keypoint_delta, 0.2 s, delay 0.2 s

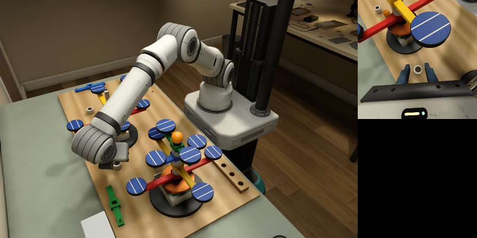R -190 598 564, 0 81 59, 100 0 -1, 39. Camera 1508, 0 63 78, 100 0 0

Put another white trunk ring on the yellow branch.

R501514500499500500499500500
